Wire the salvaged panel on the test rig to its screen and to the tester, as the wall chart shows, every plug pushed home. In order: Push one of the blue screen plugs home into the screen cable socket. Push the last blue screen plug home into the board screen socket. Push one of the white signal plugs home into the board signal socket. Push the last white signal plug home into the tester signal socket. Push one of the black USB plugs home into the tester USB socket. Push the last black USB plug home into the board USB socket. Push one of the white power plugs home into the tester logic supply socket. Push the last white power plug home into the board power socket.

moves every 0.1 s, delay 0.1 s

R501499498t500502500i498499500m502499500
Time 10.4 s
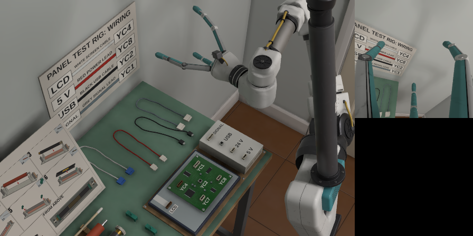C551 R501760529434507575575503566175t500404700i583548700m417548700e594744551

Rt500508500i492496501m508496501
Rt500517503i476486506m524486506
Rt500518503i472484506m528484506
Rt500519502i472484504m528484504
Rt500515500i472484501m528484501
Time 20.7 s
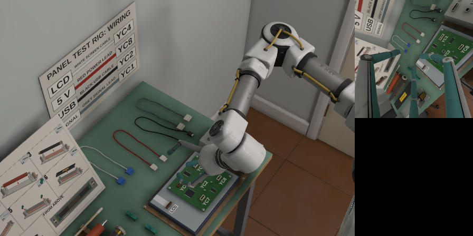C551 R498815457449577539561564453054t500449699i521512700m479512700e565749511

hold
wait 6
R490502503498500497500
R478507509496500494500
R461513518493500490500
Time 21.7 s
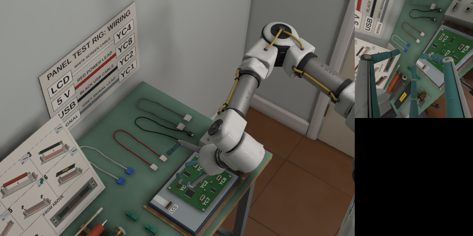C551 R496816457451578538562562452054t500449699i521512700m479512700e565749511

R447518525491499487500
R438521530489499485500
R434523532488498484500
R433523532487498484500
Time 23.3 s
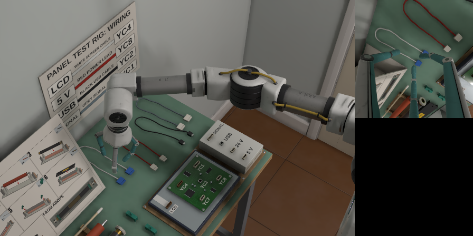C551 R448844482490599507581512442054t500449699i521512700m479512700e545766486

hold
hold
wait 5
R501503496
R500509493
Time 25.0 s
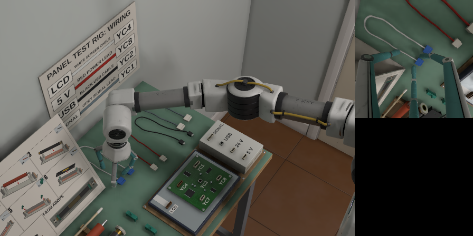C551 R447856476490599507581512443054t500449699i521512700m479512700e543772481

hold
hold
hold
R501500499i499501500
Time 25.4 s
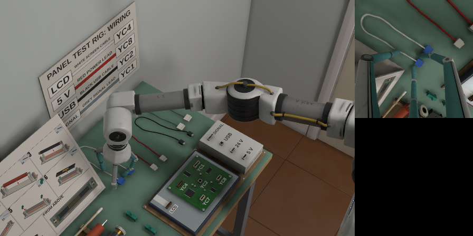C551 R447857476490599507581512443054t500449699i521512699m479512699e542772481

R501499499m499501500
hold
Ri499502500m499502500
Ri499502500
hold
hold
Ri497496501m504497501
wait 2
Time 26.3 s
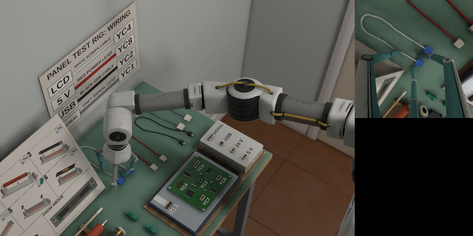C551 R447857476490599507581512443052t500449699i519512700m480512700e543772481

Ri501501501m499500501
Ri503502502m496502502
Ri504502502m495502502
hold
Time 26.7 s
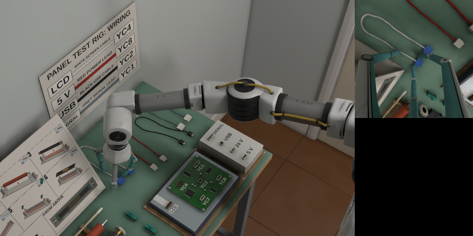C551 R447857476490599507581512443051t500449699i518510701m480511701e543772481

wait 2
R501499499
R501498499
hold
R501498498
Ri501500500m499501500
Ri500499501
Ri499499501m500500501
hold
Ri499499500
R500499499
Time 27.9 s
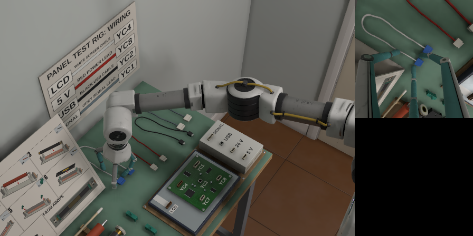C551 R447856476490599507581512443054t500449699i520510703m478512703e543772481

Ri499499500
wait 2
Ri491496497m499501498
Rm511495497
Ri492497497
Ri495498499
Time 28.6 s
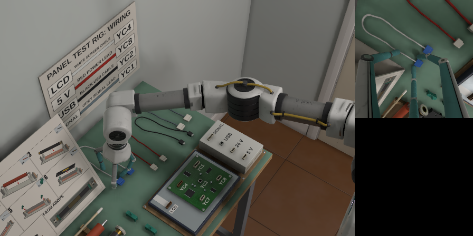C551 R447856476490599507581512443046t500449699i514506701m480511701e543772481

Ri490499497m507497499
Ri487500497
Ri486501496
Ri486501496
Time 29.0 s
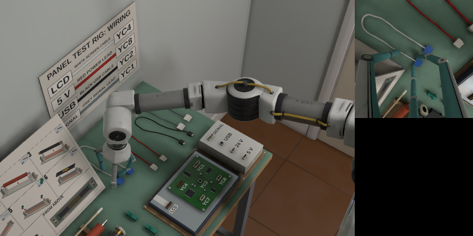C551 R447856476490599507581512443045t500449699i512505700m481509702e543772481

hold
Ri488501497
hold
hold
Ri504502499m498506499
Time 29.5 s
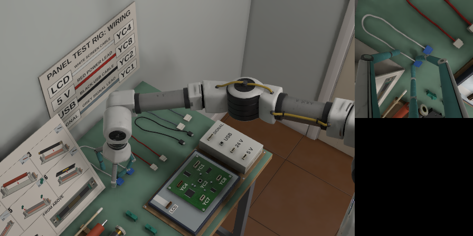C551 R447856476490599507581512443044t500449699i510506699m480509702e543771481

Rm499508499
Ri504502499m500509498
Ri505503500m498504498
Ri507504501m500497498
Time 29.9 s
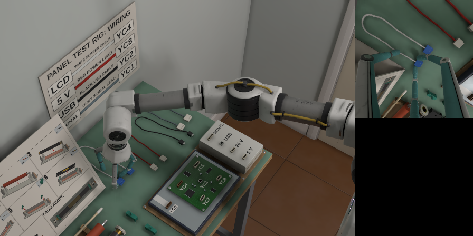C551 R447856476490599507581512443051t500449699i514508698m479518700e543772481

Rm500495499
Ri504503501
hold
Rm500499500
Ri501500500
hold
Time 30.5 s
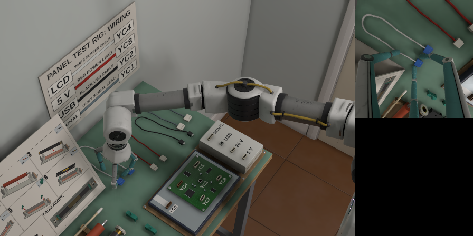C551 R447856476490599507581512443054t500449699i521512699m479513699e543772481

hold
R500499498500498500500
R500500496500497500500
R499500496500497500500
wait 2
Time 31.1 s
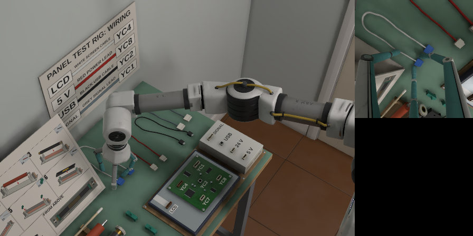C551 R446856475490599507583512445054t500449699i521512699m479513699e542772480

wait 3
Ri496498501m504497501
Rm504498501
Ri495497501m504497501
Ri494497500m506497500
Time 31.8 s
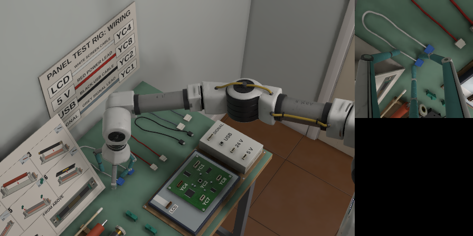C551 R446857475490599507583512445049t500449699i518510700m482510700e542772480

Ri493496499m506497500
Ri492496499m507497500
Rm508497499
Ri493499499
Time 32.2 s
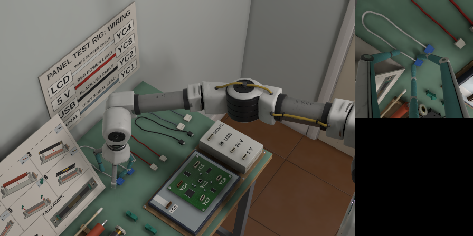C551 R446856475490599507583512445046t500449699i516507701m483508701e542772480

Rm508498498
R501499499
hold
hold
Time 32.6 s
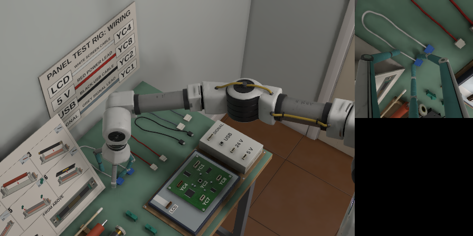C551 R446856475490599507583512445046t500449699i516507701m483508701e542772480

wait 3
R501499500
hold
hold
R501497499
R502494498
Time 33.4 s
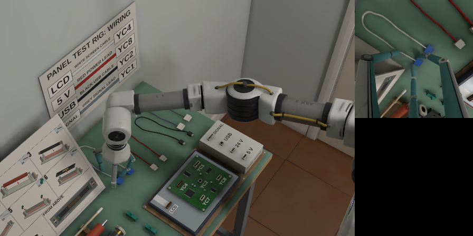C551 R446856475490599507583512445046t500449699i516507701m483508701e542772480

R502488498
R503481497
R505471496
R508463494500500499500
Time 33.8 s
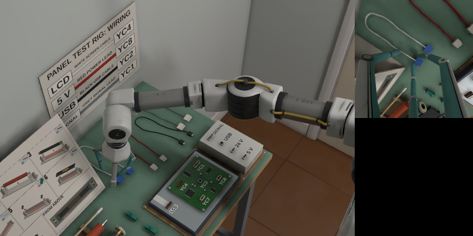C551 R447852475490599507583512445046t500449699i516507701m483508701e543770482

R511458493499501499500
R515457490499501498500
R523464485499502498500
R531472479498502497500
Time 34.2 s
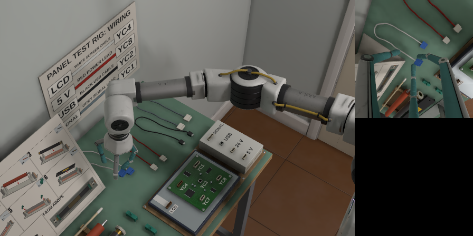C551 R451839473491599506582511444046t500449699i516507701m483508701e545764488

R541484473498502496500
R547491470497503496500
R551496467497503496500
R553499466497503496500
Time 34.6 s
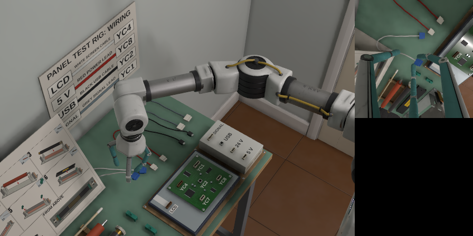C551 R464836464494600504581507442046t500449699i516507701m483508701e551763496

R552500466497503496500
R550503468498503495500
R543509472498502496500
R536516477498502496500
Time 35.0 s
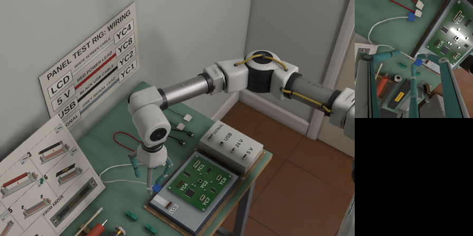C551 R480837454498600502579503439046t500449699i516507701m483508701e556766501

R526518483
R517515488
R509510493
hold
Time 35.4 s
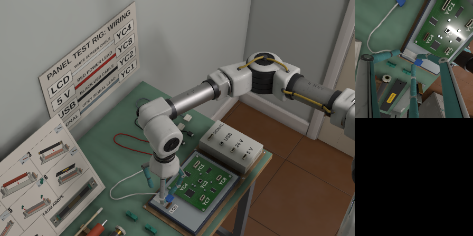C551 R486842449500600500579500438046t500449699i516507701m483508701e558769503

hold
hold
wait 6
R501505498
R502510498
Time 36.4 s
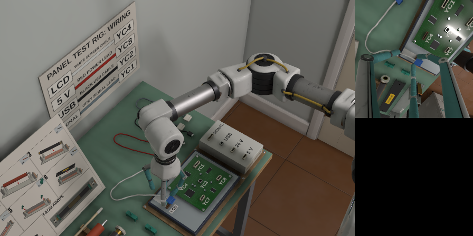C551 R487843449500600500579500438046t500449699i516507701m483508701e558769503

R502514499
R502514499
R501512499
R501509499
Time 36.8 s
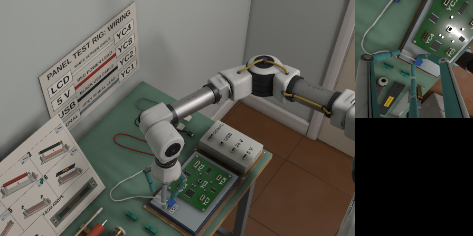C551 R487847449500600500579500438046t500449699i516507701m483508701e558772502

R500507499
R500505499
hold
hold
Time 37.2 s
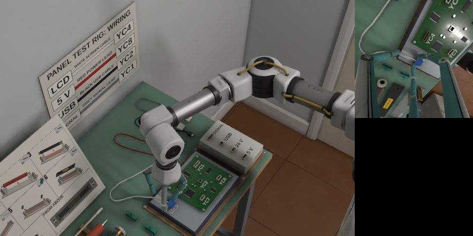C551 R487848449500600500579500439045t500449699i516507701m484508701e558772502

R500505499m506499499
R501506499m505499499
hold
hold
R500506500m504500500
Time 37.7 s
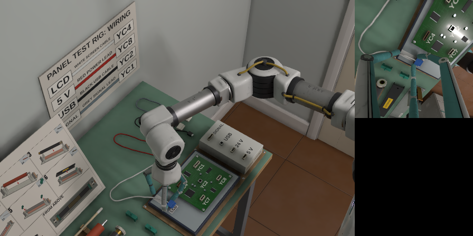C551 R487849449500600500579500439045t500449699i517507701m484507700e558773502

Rm502500500
hold
Rm501500501
R500499499500500500500
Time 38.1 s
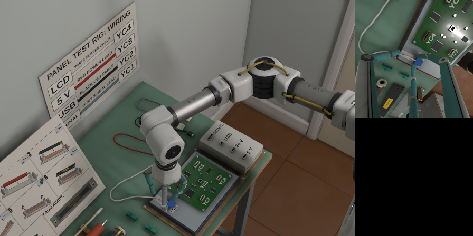C551 R487849449500600499579500439045t500449699i517507701m484508700e558773502

hold
hold
Rm501500500
hold
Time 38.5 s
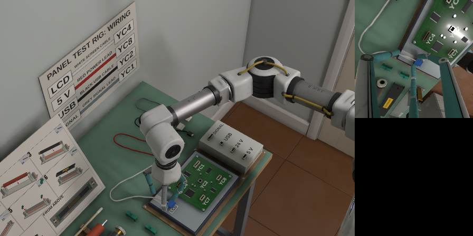C551 R487849449500600499579500439046t500449699i516507701m483508701e558773502

R500500498m503499499
R500497498i495499499m504499499
R499492497501500500500
R499491497m503499500
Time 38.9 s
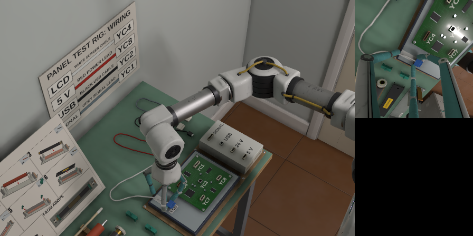C551 R487849449500600499579500439046t500449699i515507701m482508701e558773502

hold
hold
hold
hold
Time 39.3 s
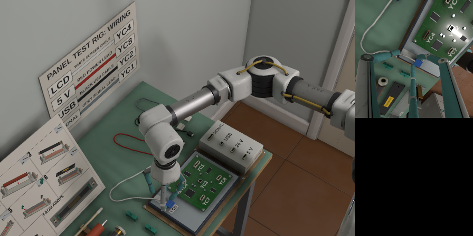C551 R487847448500600500579500439046t500449699i514507701m481508702e558772502

Ri486494496m517494496
Ri482492494m522491494
Rm521492494
Ri482498495m519496495
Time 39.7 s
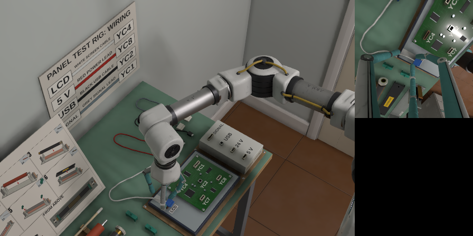C551 R487847448500600500579500439043t500449699i515502701m483504701e558772502

Ri481500495m518498496
hold
Ri482500495
hold
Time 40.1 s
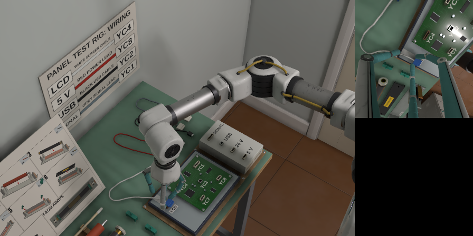C551 R487847448500600500579500439043t500449699i514503701m483505702e558772502

hold
R501498499503501504500
R501498498507501509500
R502499498511502515500
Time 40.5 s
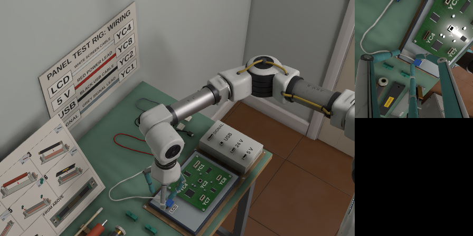C551 R487847449497600502578504438043t500449699i514503701m483505702e558771503

R502499497513502518500
R502500497514502520500
R502500498514501520500
R502500498515501521500
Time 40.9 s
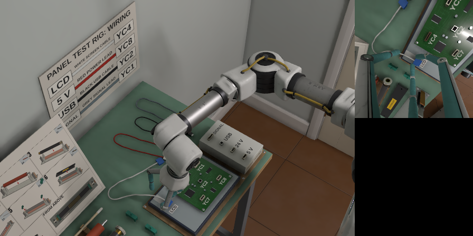C551 R486847449478596517574528439043t500449699i514503701m483505702e559769504

R502500497515501521500
R502501497515502521500
R501501497515502521500
R501501498515502521500
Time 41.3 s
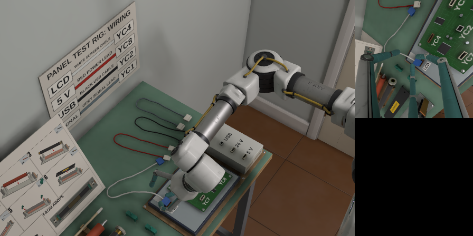C551 R485846450458584533564553445043t500449699i514503701m483505702e558768503

R501501497514501520500
R501503497512501517500
R502505497509501512500e492505490
R502507497505501507500e493501491
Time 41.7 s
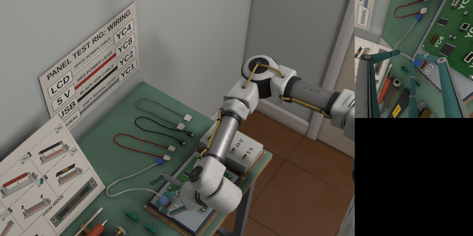C551 R484847451443570544551572453043t500449699i514504701m483505702e554770499

R503507497e494496494
R505506495501500502500e494493494
R507504495e495492495
R507501494499500499500e497493497
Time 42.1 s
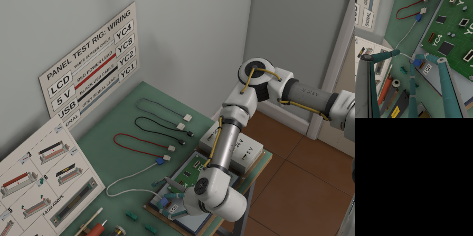C551 R485849450441567546549574454043t500449699i514503701m483504702e552768496

R505499495497500496500
R504497496495500493500
R502496498493500489500
R502495498490500485500
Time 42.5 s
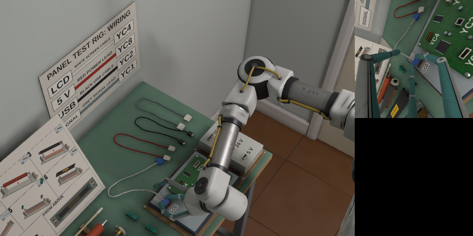C551 R486848449445571543552570451043t500449699i514502701m483502702e552766497

R500495499487500482500
R499495500485500480500
R498495501484500479500
R497495502484500479500
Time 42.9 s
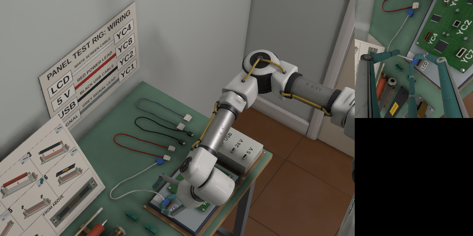C551 R487848449460586532564551442042t500449699i514501701m482501702e556765502

R496496502484500479500
R496497502484500479500
R496498502484500479500
R495498502484500479500
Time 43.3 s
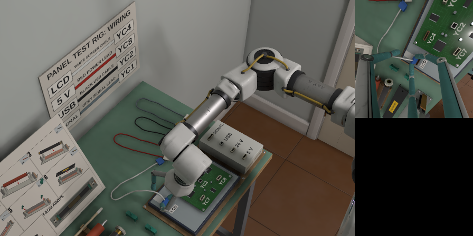C551 R486848449481597516572525436042t500449699i514501701m482501702e558766504

R495499503484500480500
R496498501488500486500
hold
hold
